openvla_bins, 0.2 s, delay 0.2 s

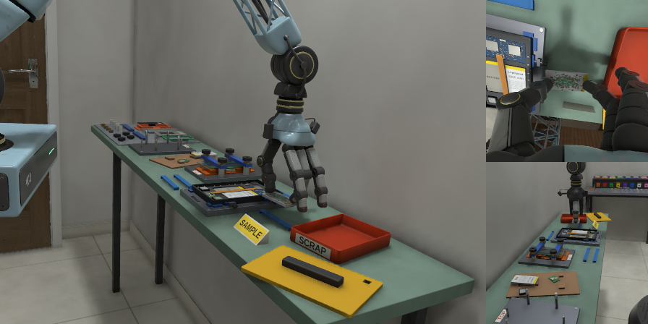R 89 61 999, -7 97 23, 61 23 -76, 56, tips 0 -39 176, 30 95 176, 0 41 178, -30 94 177. Camera 360, 8 -97 -23

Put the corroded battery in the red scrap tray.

137 131 118 126 155 133 70 128 128 128 128 128 128 128 128 128 128 128 128
